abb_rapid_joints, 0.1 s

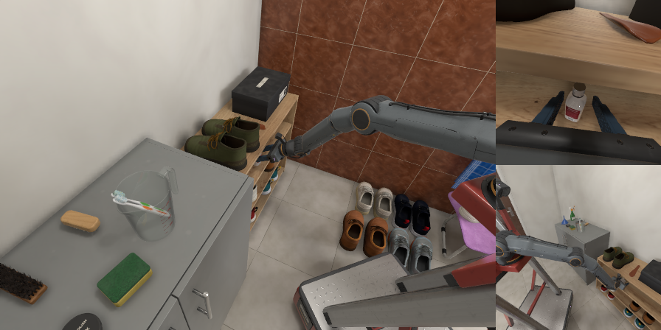R joints -9 102 44 118 33 35, 867 268 475, 58 58 -56, 71 -71 0, 70. Torso joints 608. Camera -87 681 1427, 66 -26 -70, -33 -94 4
MoveAbsJ [-9.4,102.4,44.4,117.9,33.0,35.4], vmax, fine, tool0;
g_MoveTo 70.1;
Set_torso [608.1];

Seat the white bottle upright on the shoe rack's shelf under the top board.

MoveAbsJ [-9.3,102.0,45.3,118.4,33.3,34.7], vmax, fine, tool0;
